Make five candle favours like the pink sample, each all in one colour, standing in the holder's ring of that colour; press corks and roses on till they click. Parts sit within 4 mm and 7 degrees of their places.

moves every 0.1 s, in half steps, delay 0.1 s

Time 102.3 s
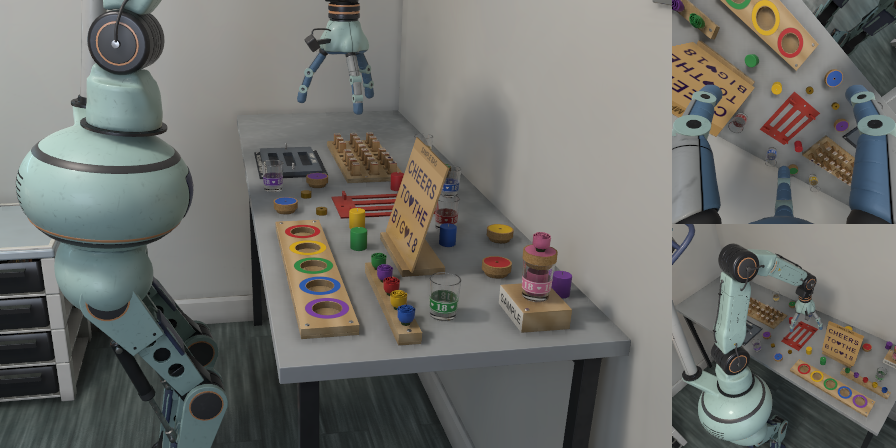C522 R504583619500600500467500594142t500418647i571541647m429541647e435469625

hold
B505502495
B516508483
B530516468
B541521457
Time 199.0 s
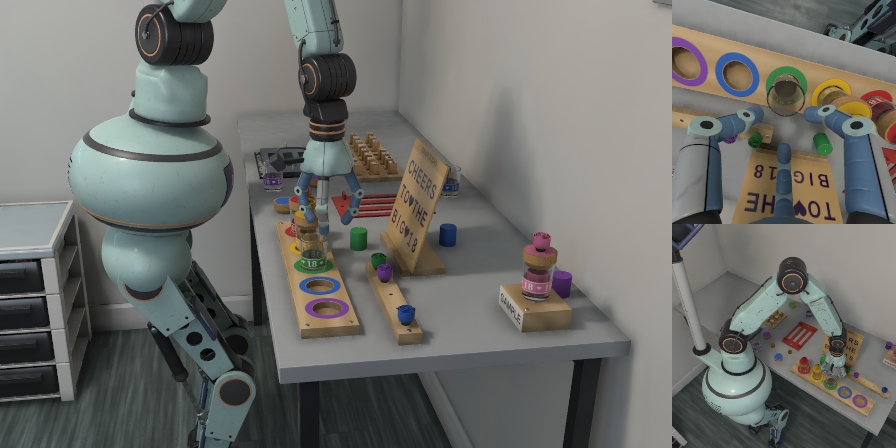C522 R499625565500600500511500599053t500465646i529517646m471517646e471488601

R557510538500466500500t500502500i497498500m503498500
R541508541500468500500t500506499i492496498m508495498
R532508547501468498500t500496502i506504502m494504502
R525510554501466498500t500496501
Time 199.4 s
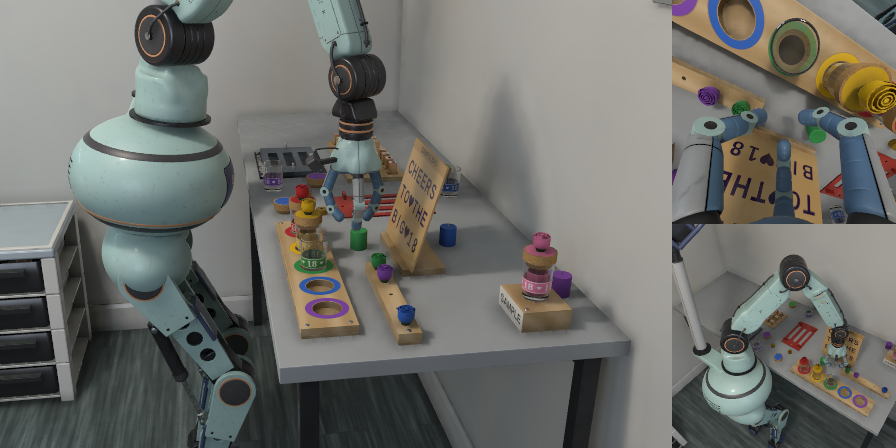C522 R510627573499600500486500599039t500471645i523513645m477513645e477490606

R515512564500468500500
R505512569500470500500
R499516564501476498500
R495520554501486498500
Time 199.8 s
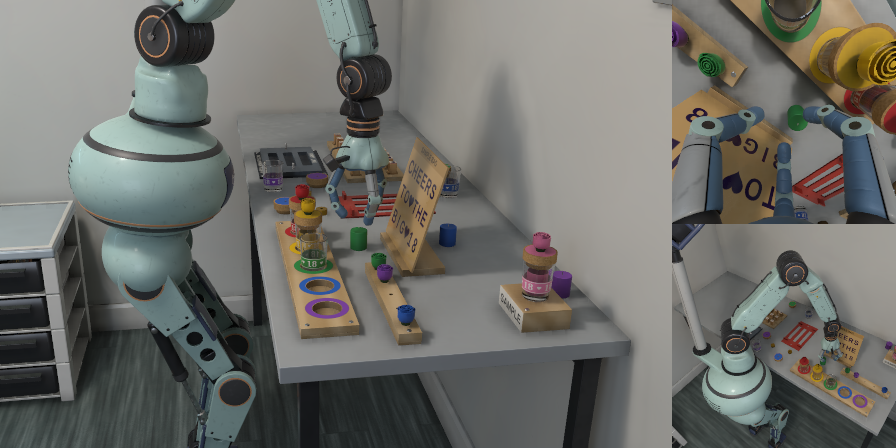C522 R513629587500600500464500593052t500466646i529517647m471517647e480490612

R495518534500492500500
R498512513
R498508503
hold
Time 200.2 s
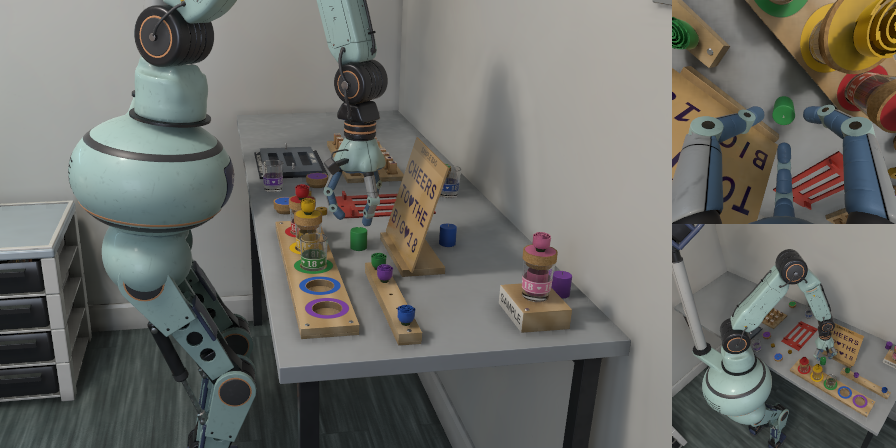C522 R512633593500600500459500591052t500466646i529517647m471517647e482491615

hold
hold
hold
R503510500
R503522500
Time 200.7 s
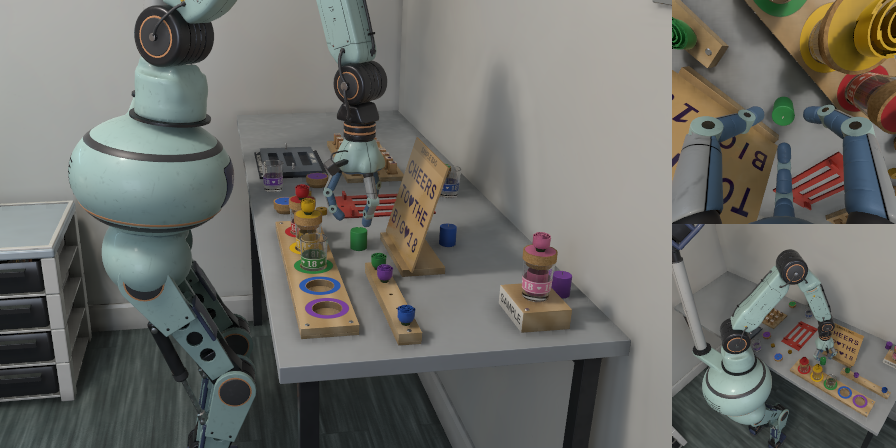C522 R512633593500600500459500591052t500466646i529517647m471517647e482491615

R502532501
R500534500t500504500i496498500m504497500
R500526500
R500516500t500504500i496498500m504497500
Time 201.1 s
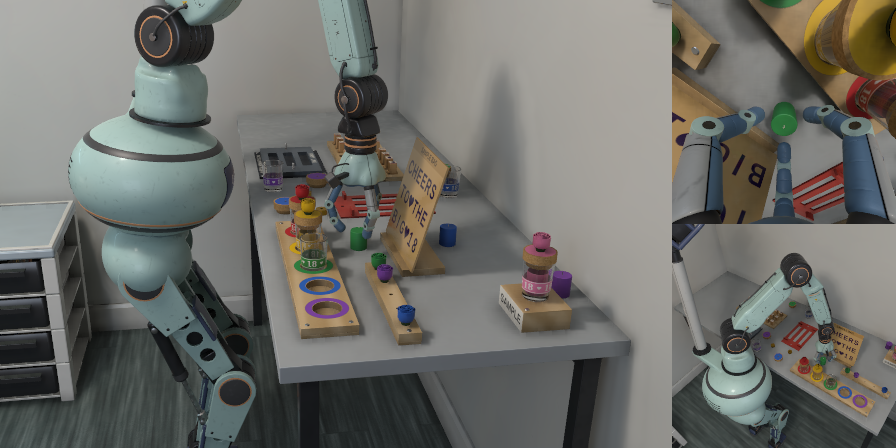C522 R512640593500600500459500591049t500468646i528516647m472516647e486495613

Rt500504500i496497500m504498500
Rt500504500i496497500m504498500
Rt500504500i496497500m504498500
Rt500504500i496498500m504498500
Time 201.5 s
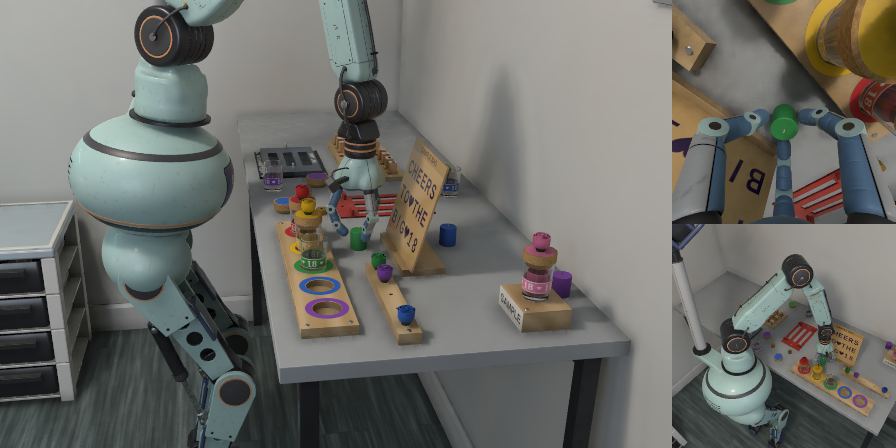C522 R512641593500600500459500591038t500473646i523513647m477513647e487497612

Rt500504500i496498500m504498500
Rt500504500i496498500m504498500
Rt500504500i495498500m505497500
Rt500501500i497499499m503498499
R500498500t500505498i492496496m508496496
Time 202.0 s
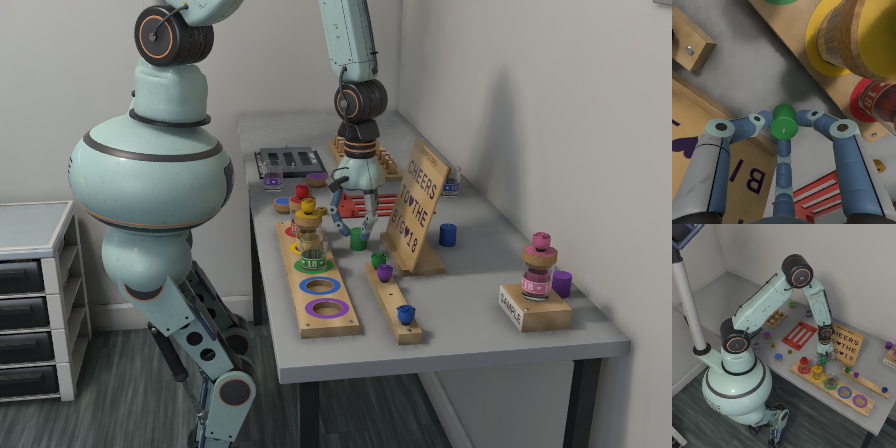C522 R512641593500600500459500591030t500477647i520511647m480511647e487497612

R500488500t500509496i487493493m513493493
R500472497t500511495i486492493m514492493
R490450487500504500500
R479434474500508500500
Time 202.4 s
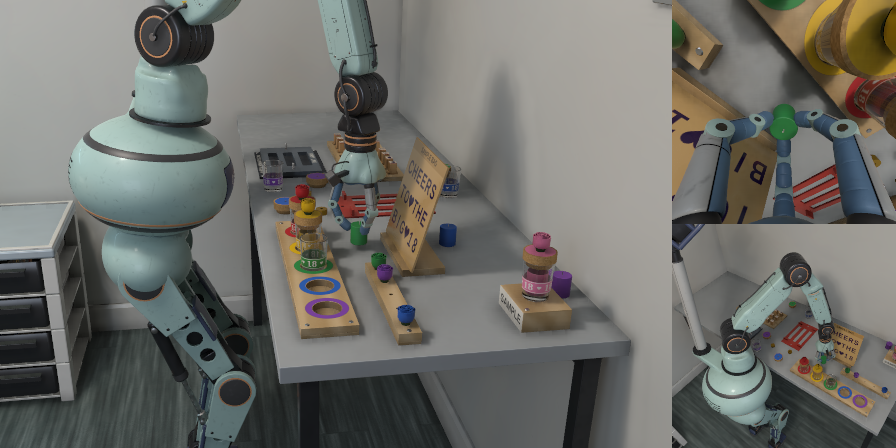C522 R512637593500600500459500591028t500478646i519511646m481511646e485495613

R468426456500516500500t500509496
R461426443500524500500
R454438435502530501500
R452450431502532501500
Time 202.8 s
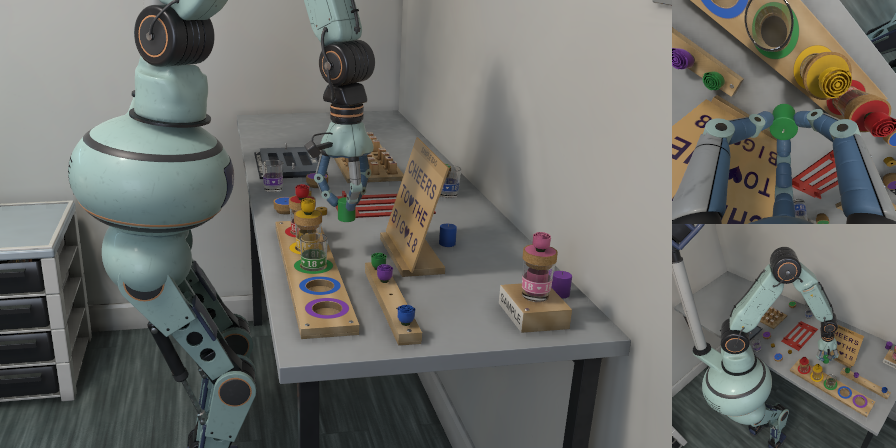C522 R505621582501600500472500596028t500478646i519511646m481511646e474484613

R451464428500534500500
R450480427499534502500
R457504437499526502500
R469522454499516502500
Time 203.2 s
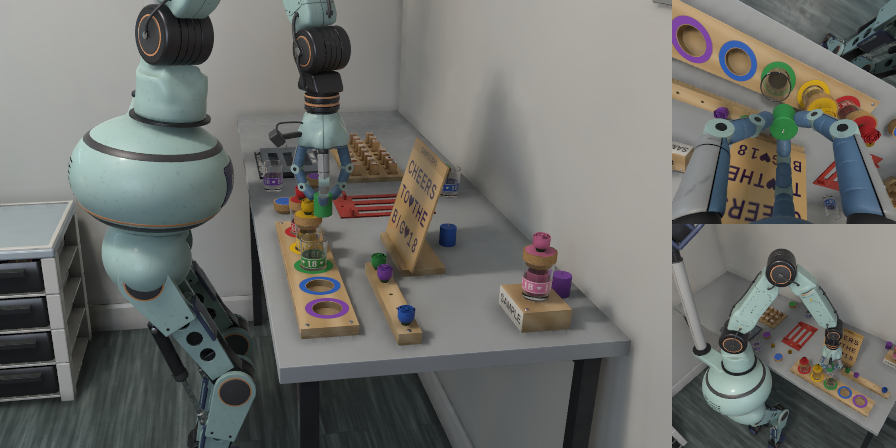C522 R494615567501600500497500600028t500478646i519511646m481511646e465480608

R484526475
R493520492
R498510499500500500500
hold
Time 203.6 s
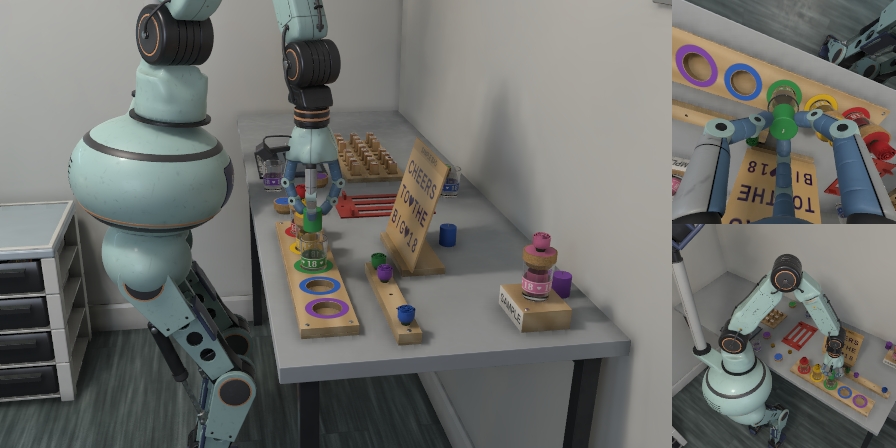C522 R491619563500600500502500600028t500478646i519511646m481511646e465483603

hold
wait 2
R503508500
R503516500
R503526500
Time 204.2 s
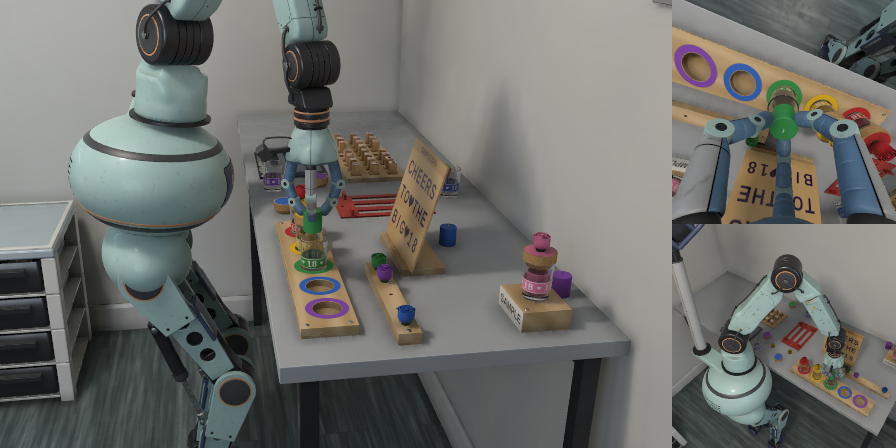C522 R491620562500600500502500600028t500478646i519511646m481511646e466484602

R503532500
R500532500
R500524500
R500516500m514494493
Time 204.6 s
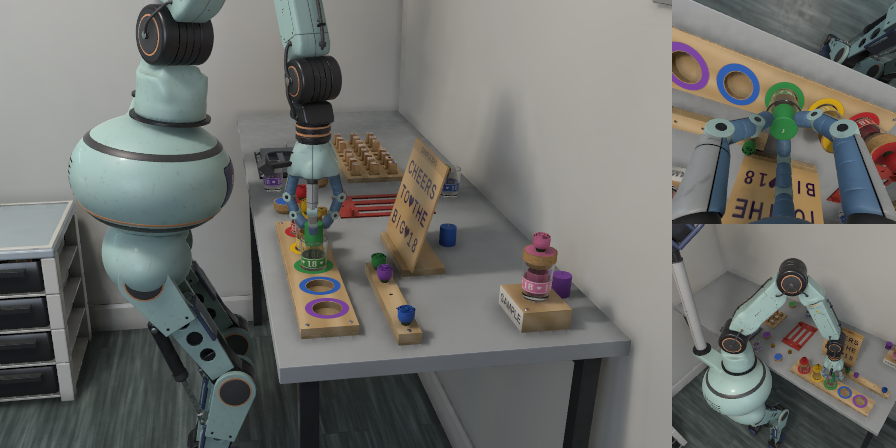C522 R491626562500600500502500600028t500478646i519511646m481511646e469488599

R500510500t500507497i490494495m511495495
Rt500502499i497498499m504498499
Rt500499500i501501500m499500500
Rt500497500i502502500m497501500
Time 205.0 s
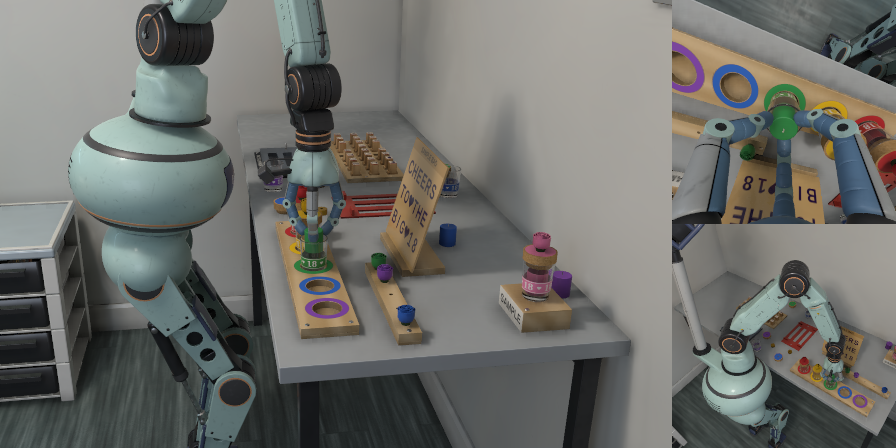C522 R491629562500600500502500600028t500477646i519510646m481511646e470489598

Rt500497500i503502500m496502500
hold
Ri502502500
Rt500499500
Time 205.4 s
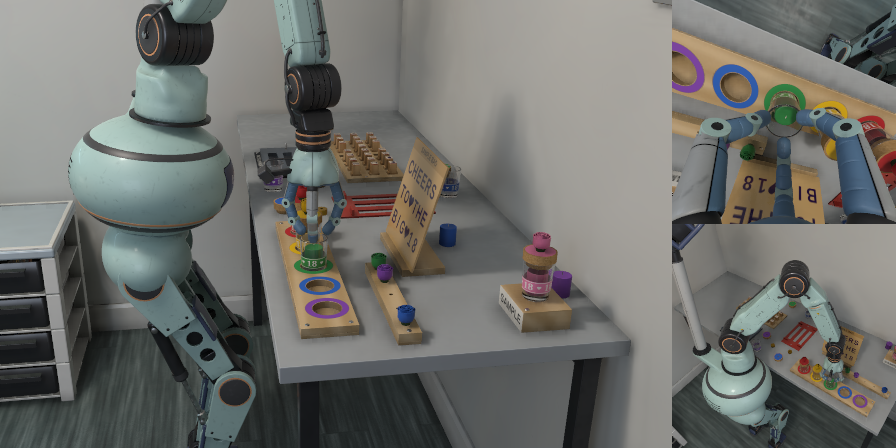C522 R491629562500600500502500600035t500474646i522512647m478513647e470489598

Ri501501500m499501500
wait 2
R500486500t500497501i503501500m498502500
R502468504t500493501i505503500m495503500
R510450523500498500500t500484500i513508500m487508500
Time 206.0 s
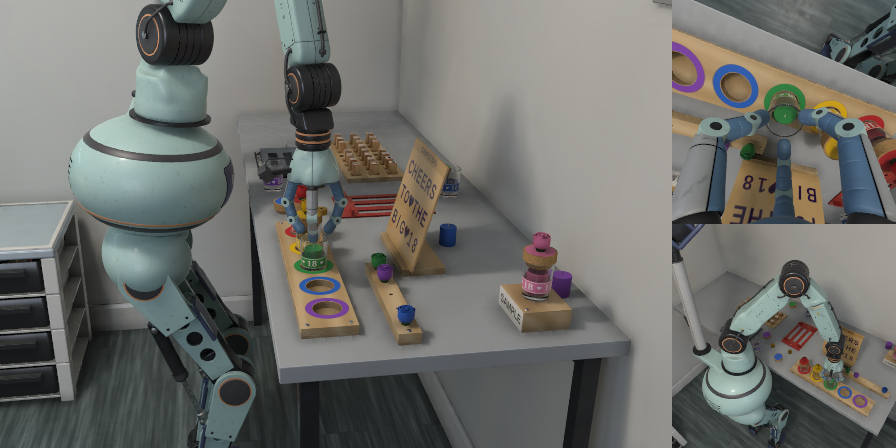C522 R492627562500600500502500600041t500472647i525514647m475514647e468487599

R522442544i512507500
R534446568500496500500m491505500
R543460585500494500500t500497500
R549474595502492501500
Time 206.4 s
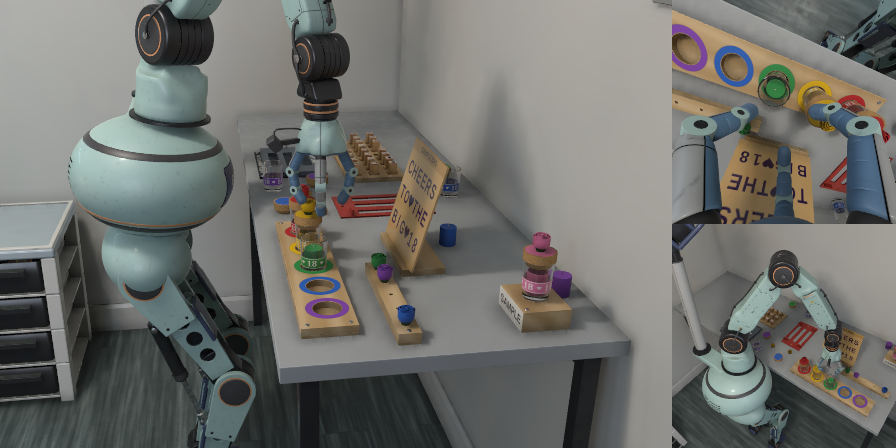C522 R496616571500600500500500600068t500458646i536521647m464521647e466481609

R550486596502490501500
R551496599501490498500
R551504599501490498500
R552506600503490500500
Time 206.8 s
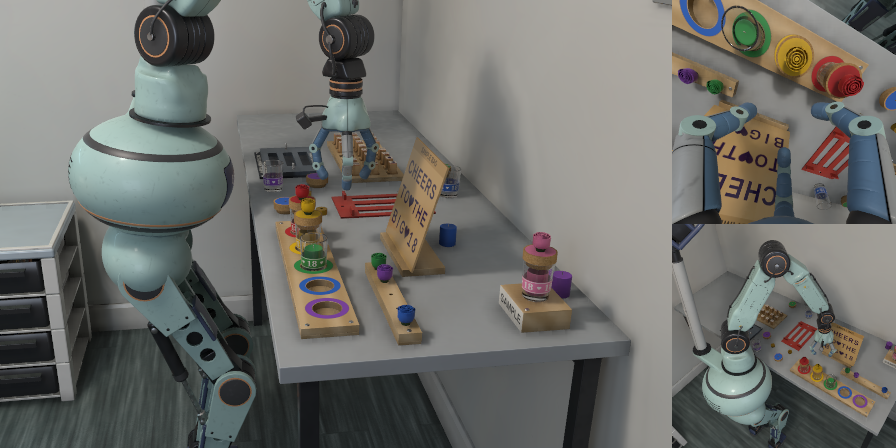C522 R506613592500600499493501600070t500457647i537522647m463522647e467478621

R552508600503490500500
R551508599501488498500
R552508600500488500500
R551508599502488501500
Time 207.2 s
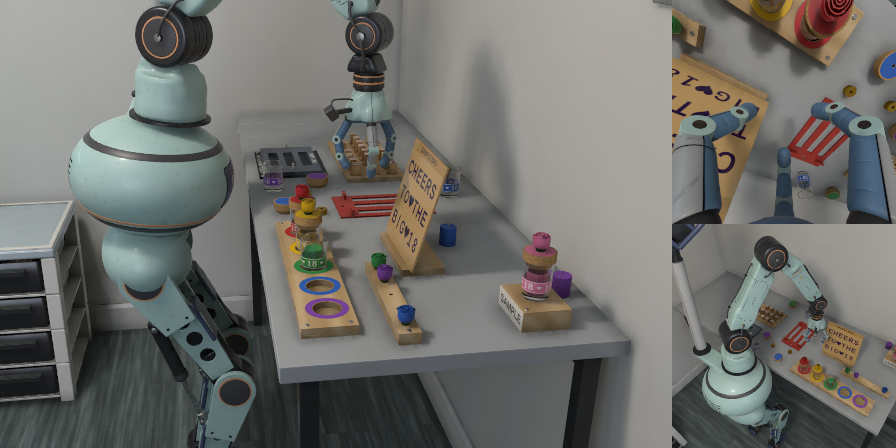C522 R518614614500600499485501599070t500457647i537522647m463522647e472479631

R551508599503488500500
R551508599501486498500
R551508599501486498500
R551508599503488500500
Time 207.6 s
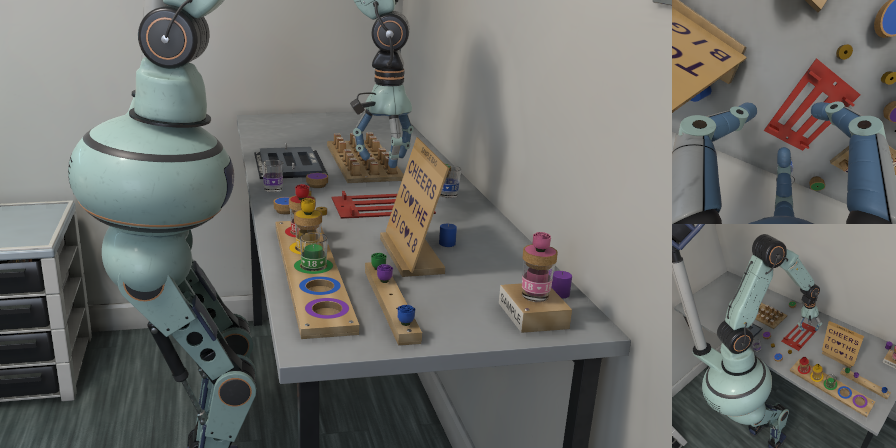C522 R528616635499600499476501597070t500457647i537522647m463522647e478482640

R549508597503488500500
R551506599501488498500
R551506599501488498500
R551508599501488498500
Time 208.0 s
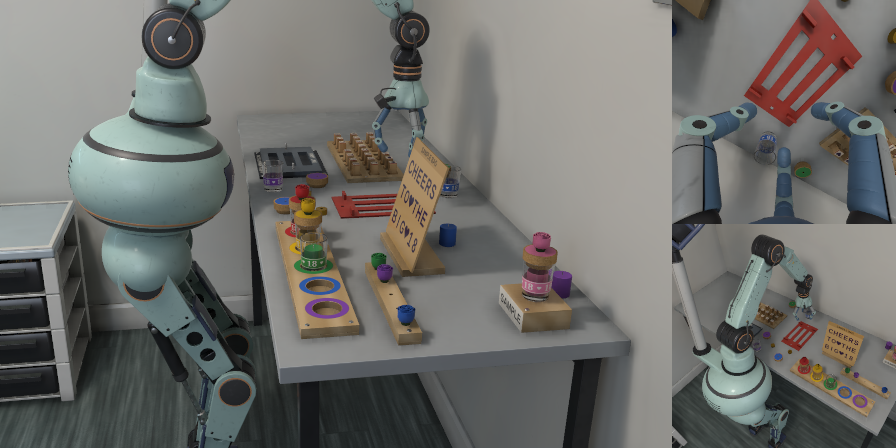C522 R539617657500600499467500594070t500457647i537522647m463522647e484488650

R551508599500488500500
R551510599500490500500
R549512597503490500500
R549520595503490500500
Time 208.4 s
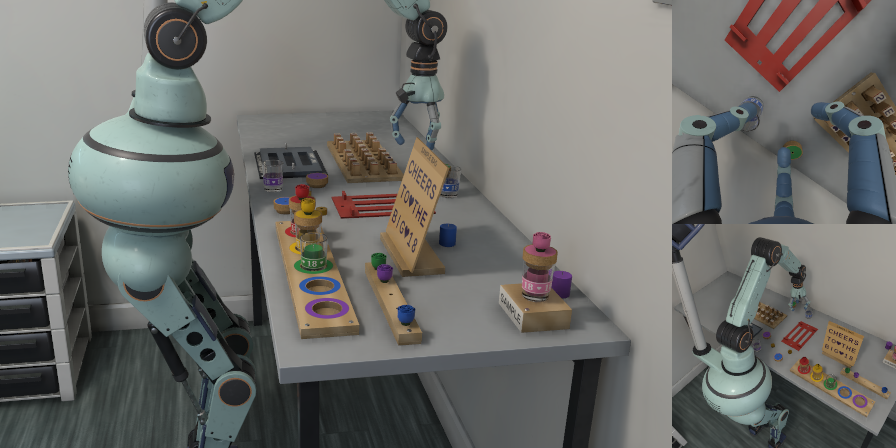C522 R551619679499600499459501591070t500457647i537522647m463522647e490497661

R549528592501492498500
R547540591501494498500
R543548583501494498500
R533554563
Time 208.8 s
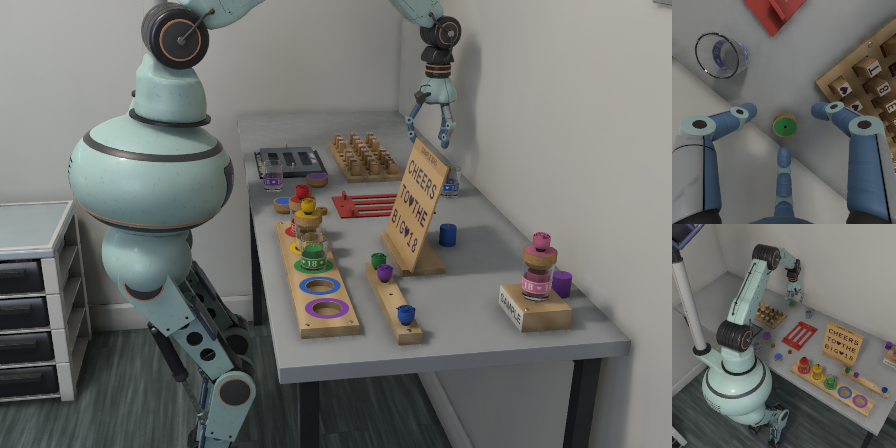C522 R561625699499600499453500588070t500457647i537522647m463522647e497511671

R521554541501498498500
R510540520
R504524505
R502510501
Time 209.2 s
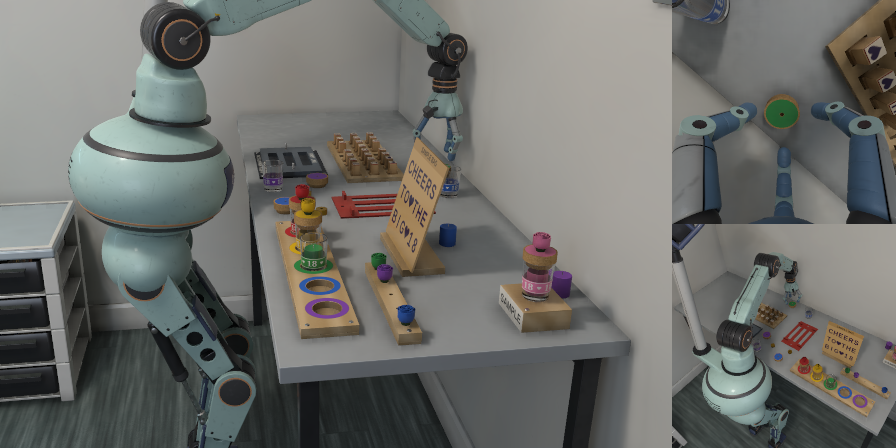C522 R566636709499600499451500587070t500457647i537522647m463522647e501525678

hold
hold
hold
hold
R501512496
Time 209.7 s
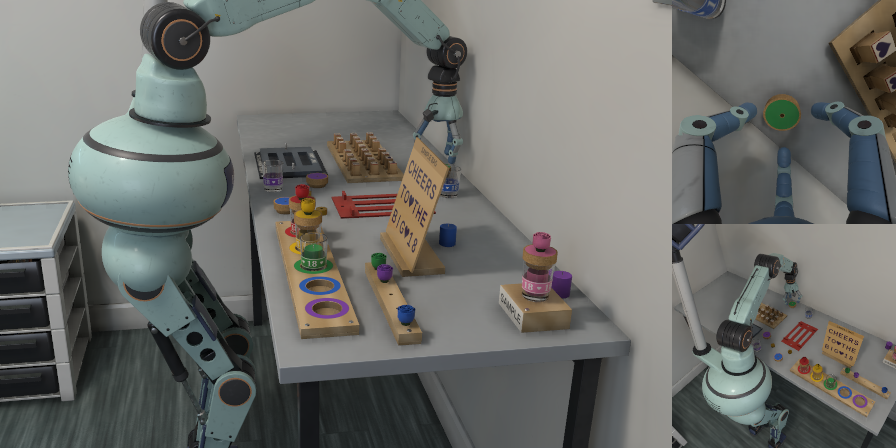C522 R566637709500600500451500587070t500457647i537522647m463522647e501526678

R502524497
R502534497
R503536500t500505500i496497500m504497500
R501528498
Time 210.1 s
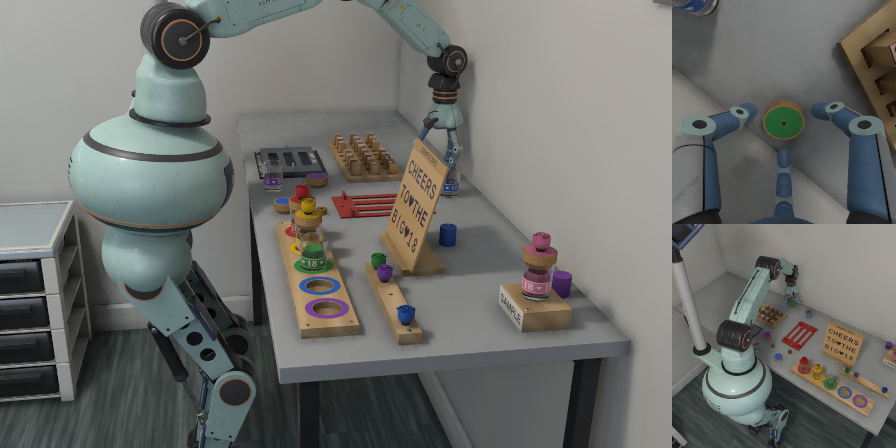C522 R567643709500600500451500587070t500457647i537522647m463522647e502529678

R500516500t500505500i495497500m505497500
R500508500t500505500i495498500m505497500
Rt500505500i495498500m505497500
Rt500505500i495497500m505497500
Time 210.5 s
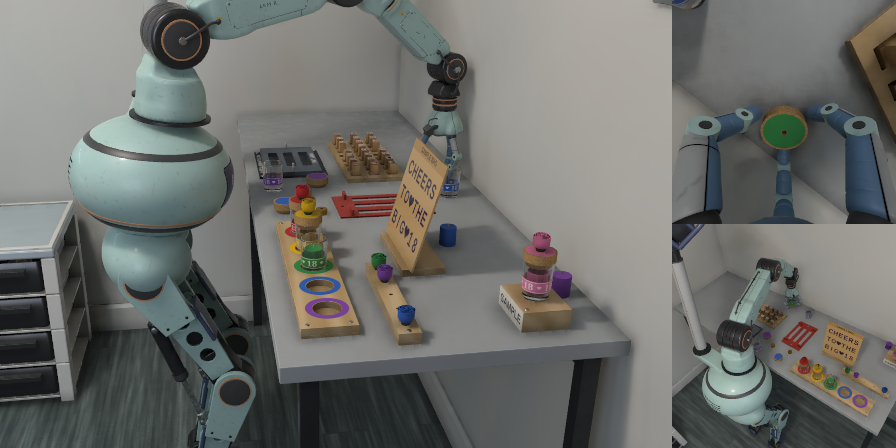C522 R567646709500600500451500587057t500464647i532518647m468518647e503532678

Rt500505500i495497500m505497500
Rt500505500i495497500m505497500
Rt500505500i495497500m505497500
Rt500505498i493496497m507496497
Rt500516494i480488491m520489491
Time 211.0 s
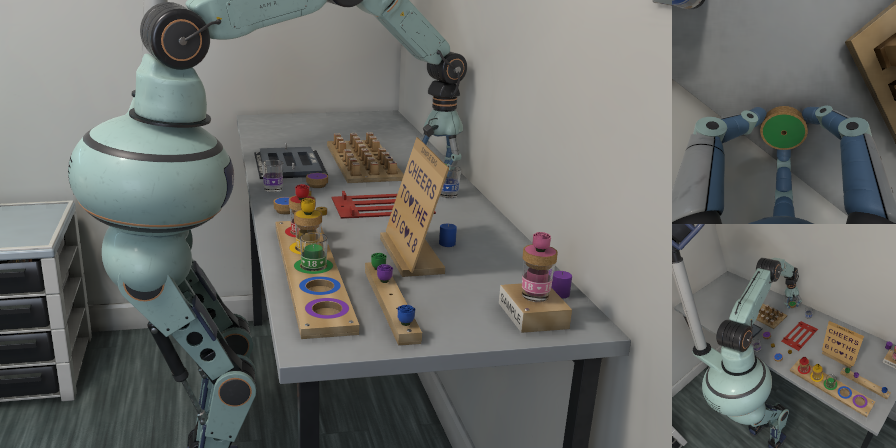C522 R567646709500600500451500587046t500469647i527516647m473515647e503532678

R500498500t500525488i469482481m532482481
R498486499t500528487i466481479m534481479
R498470496t500527487i467482480
R489450482t500526488m534480479
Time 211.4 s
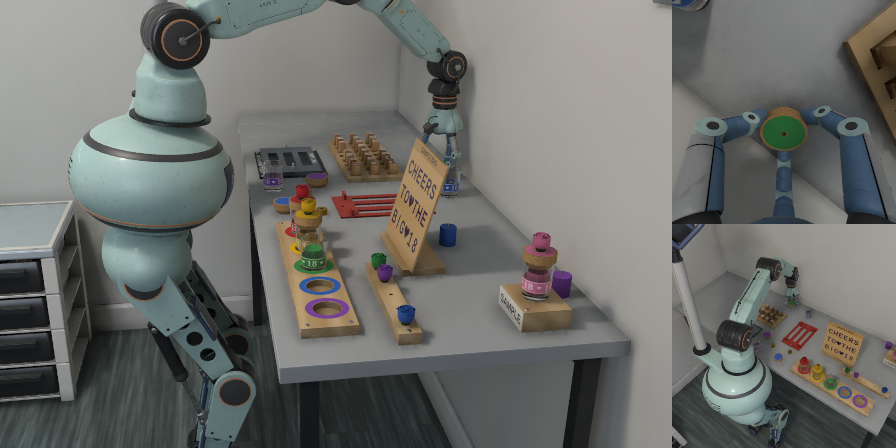C522 R566643708500600500451500587042t500471646i525514646m474515646e503529678

R481434463500502500500
R469438439500506500500
R459450419500508500500
R453466409499510502500
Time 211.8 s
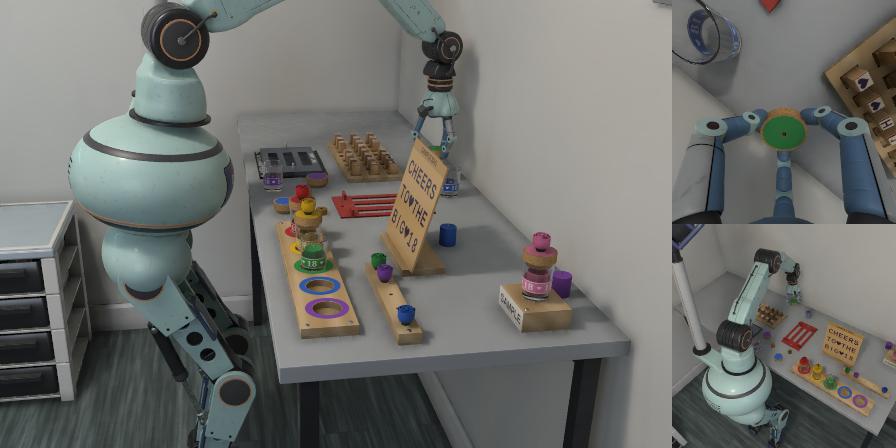C522 R561631698501600500454500589042t500471646i525514646m474515646e499516673

R451478405499514502500
R449486401499514502500
R450486400499514502500
R449486401499516502500
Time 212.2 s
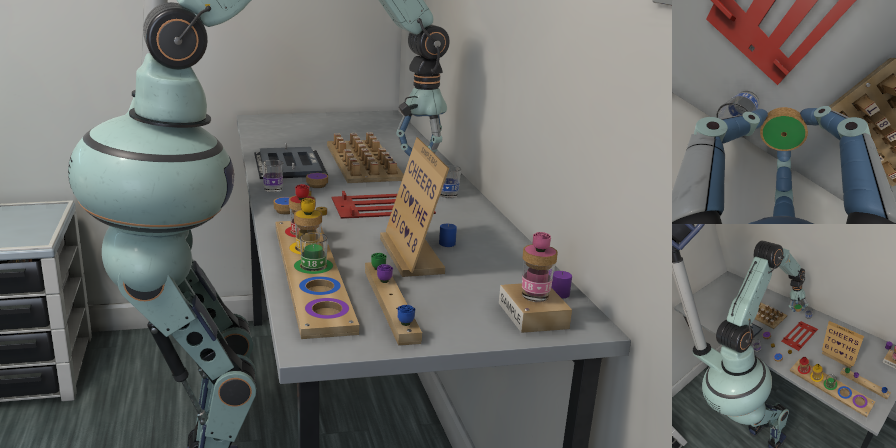C522 R551627677500600500463500593042t500471646i525514646m474515646e494502662

R449488401499518502500
R451488403500516500500
R450486404500516500500
R449486401499518502500
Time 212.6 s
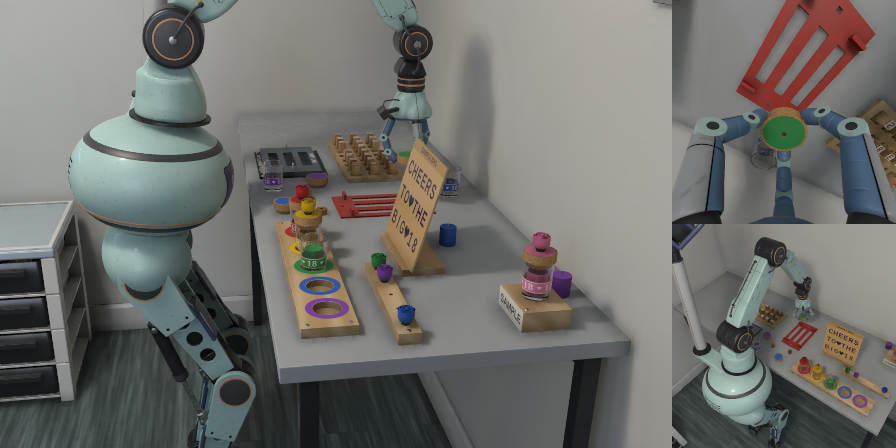C522 R540624656501600500474500597042t500471646i525514646m474515646e488492651

R449486401499520502500i467483481
R451488403499520502500
R449486401499518502500
R449486401499518502500
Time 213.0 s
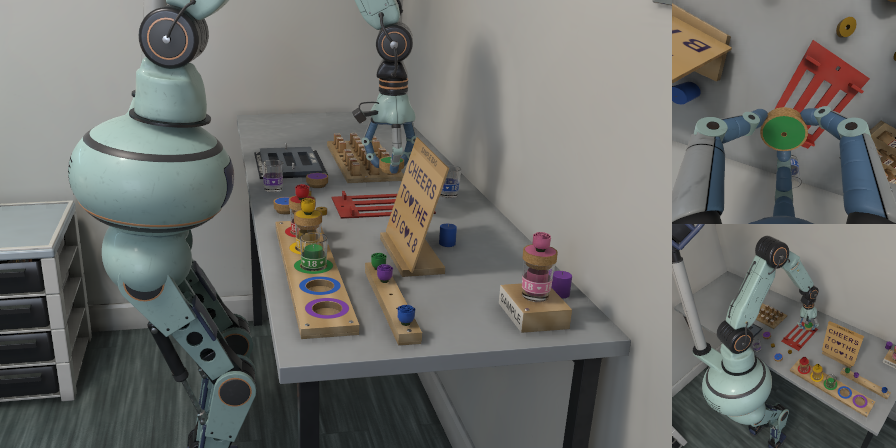C522 R529621635500600500489500599042t500471646i525515646m474515646e482485641

R449488401499518502500
R451488403499518502500
R451486403497518500500
R449486401498518499500
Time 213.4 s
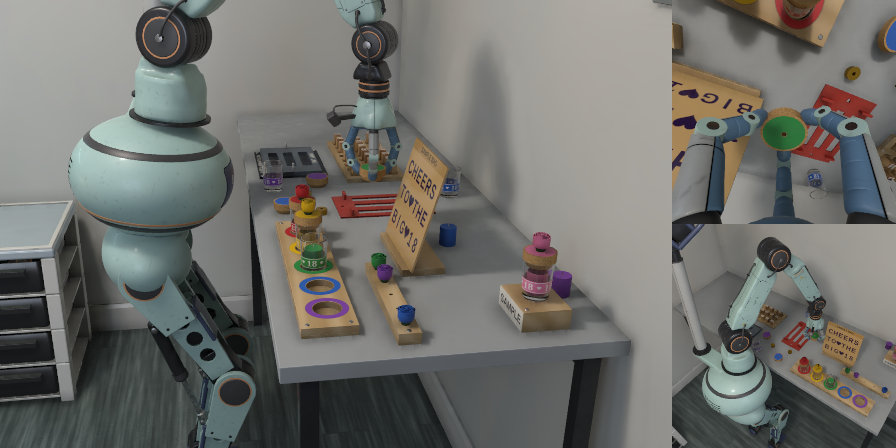C522 R518618613500600501502499600042t500471646i525515646m474515646e476481631

R449486401500516500500
R451486403499516502500
R450486400499516502500
R449488401499514502500
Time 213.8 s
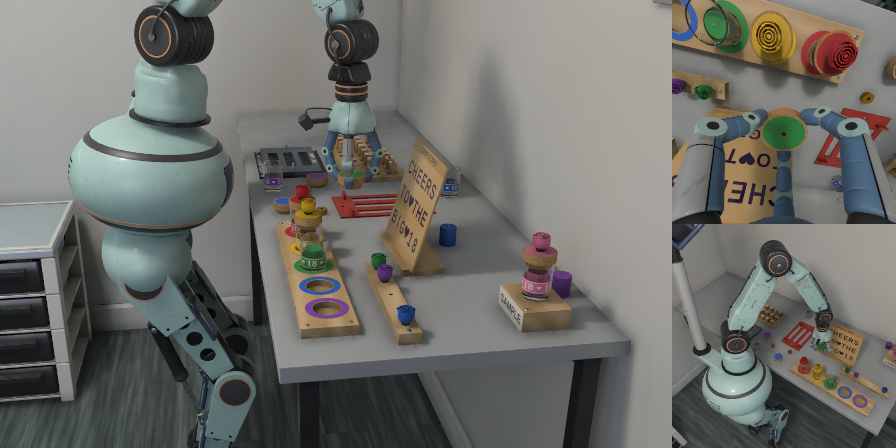C522 R507615592500600501515499599042t500471646i525515646m474515646e469479621

R449492401499512502500
R451504405497510500500
R453520409497510500500
R465536431499508502500
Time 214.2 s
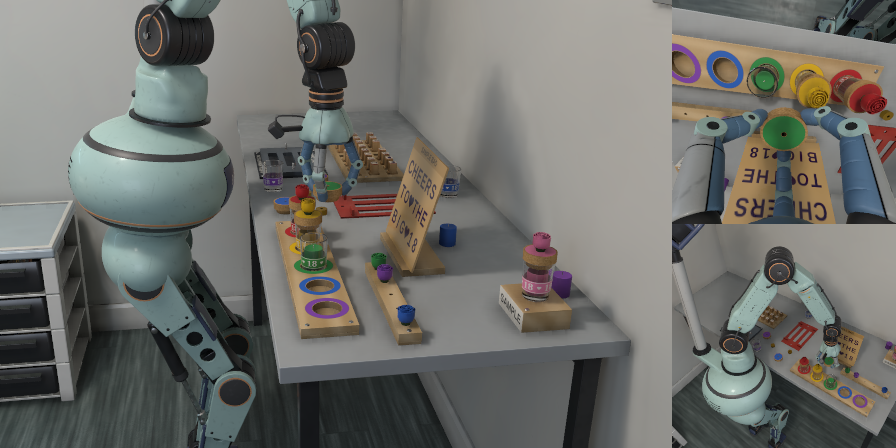C522 R496614571501600501524499597042t500471646i525515646m474515646e465479611

R478544453
R490538477
R496524492
R500510500i467484481m534480478
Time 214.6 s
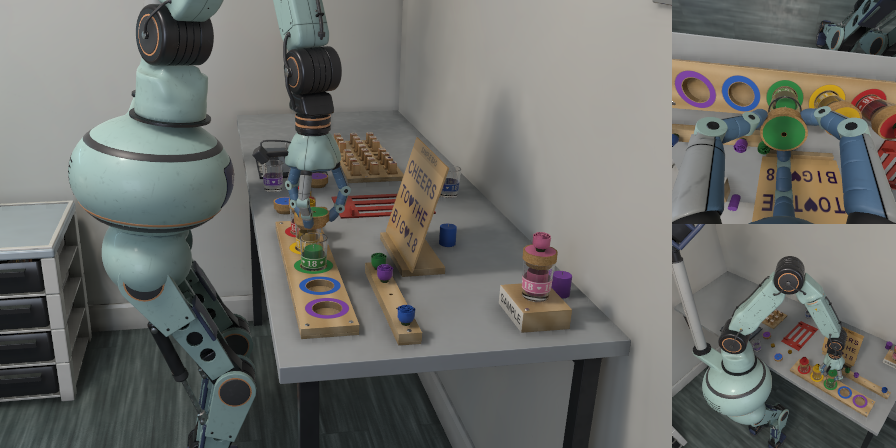C522 R491622562500600501526499596042t500471646i525515646m474515646e466485601

hold
hold
R500500500
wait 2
R499506502500502500500
R499514502
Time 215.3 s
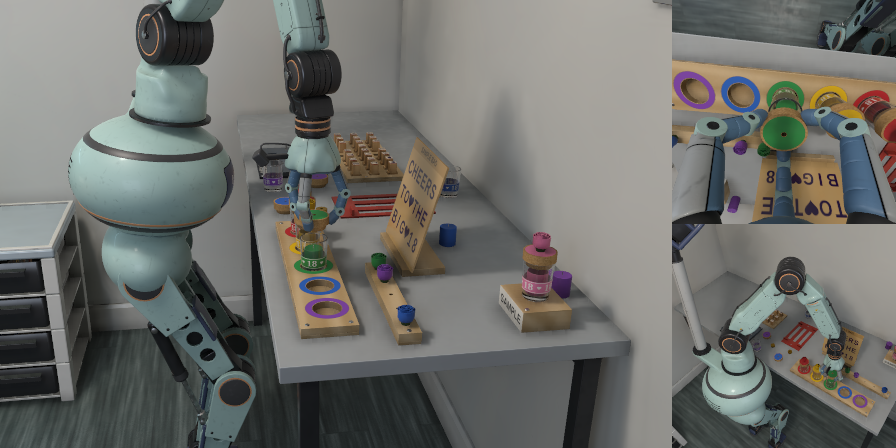C522 R491623562500600500526500596042t500471646i525515646m474515646e467486600

R499518502
R499520502
R500520500
R500518500
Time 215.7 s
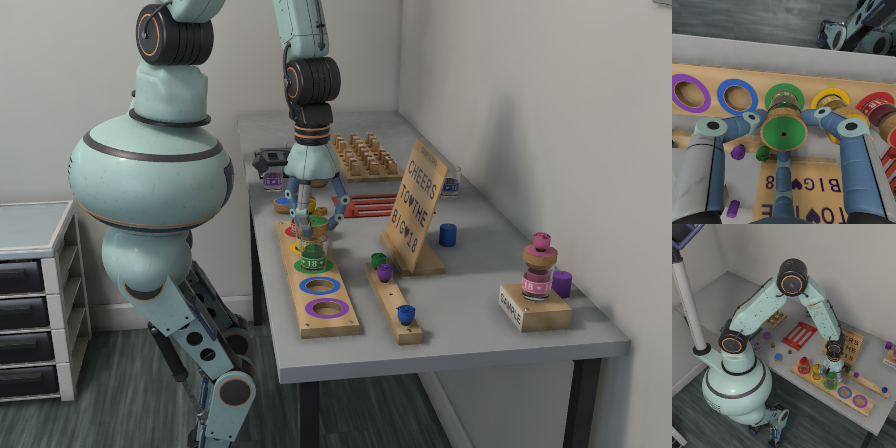C522 R491627562500600500527500596042t500471646i525515646m474515646e469488599

R500512500
R500506500
R500502500
R500502500
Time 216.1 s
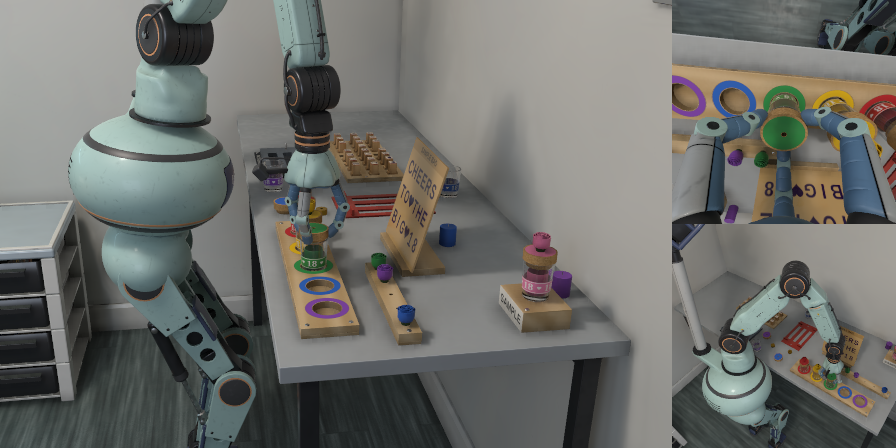C522 R491630562500600500527500596042t500471646i525515646m474515646e470490597

hold
hold
R500508500
R500516500
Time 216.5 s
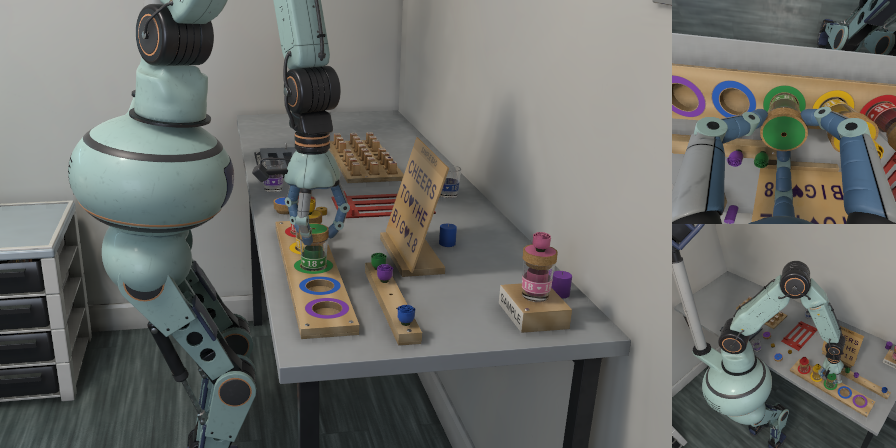C522 R491630562500600500527500596042t500471646i525515646m474515646e470490597

R500518500
R500524500
R500526500i468481481m534481480
R500528500
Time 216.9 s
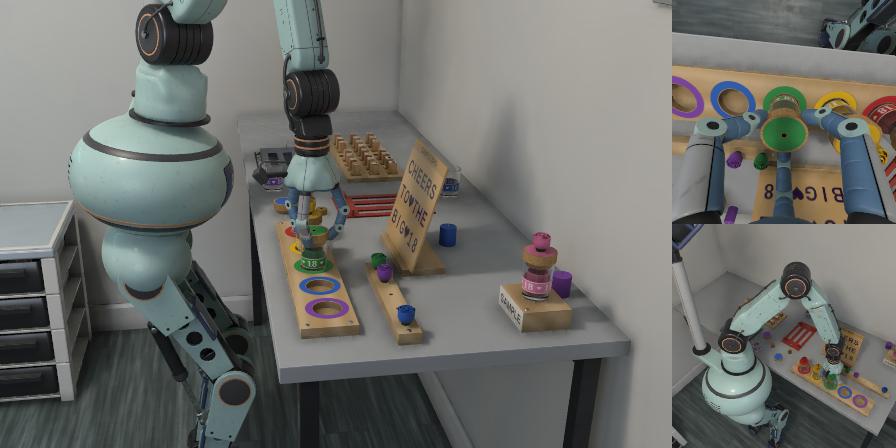C522 R491631562500600500527500596042t500472645i525515645m474515645e471491596

hold
R500524500
R500514500
R500502500
R500494500
